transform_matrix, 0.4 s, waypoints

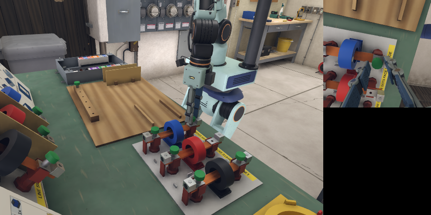R 346 247 103, 0 0 -100, -91 -41 0, 36. Base. Camera 816 727 491, -50 -72 -48, -83 55 5
matrix: 0.405 -0.914 0.003 0.346 -0.914 -0.405 -0.003 0.247 0.004 -0.002 -1.000 0.103; gripper: 0.036
base: 0.000 0.000 0.000

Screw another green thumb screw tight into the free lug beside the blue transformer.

matrix: 0.976 -0.216 0.001 0.345 -0.216 -0.976 -0.002 0.247 0.002 0.002 -1.000 0.103
